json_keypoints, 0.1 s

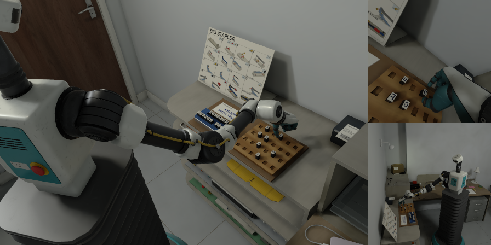R 499 -592 62, 0 0 -100, 81 -58 0, 17, tips 15 24 124, 15 70 125, 7 43 74, -10 40 66, -22 40 59. Base. Camera -411 -565 965, 68 30 -67, 26 -95 -15
{"arm": {"points": [498.8, -591.6, 181.8, 483.3, -580.8, 61.8, 513.7, -602.6, 61.7], "thumb": [15.2, 24.1, 124.4], "index": [15.2, 69.6, 125.4], "middle": [6.7, 43.4, 74.2], "ring": [-9.8, 39.9, 65.9], "little": [-21.8, 39.6, 59.3]}, "base": [0.0, 0.0, 0.000]}

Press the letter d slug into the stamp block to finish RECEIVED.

{"arm": {"points": [498.4, -591.6, 167.5, 485.8, -582.7, 47.6, 510.3, -600.3, 47.5], "thumb": [15.2, 29.1, 124.3], "index": [15.2, 64.6, 125.4], "middle": [6.7, 43.5, 74.4], "ring": [-10.0, 40.8, 65.7], "little": [-21.8, 39.8, 58.8]}, "base": [-0.1, 0.0, 0.000]}
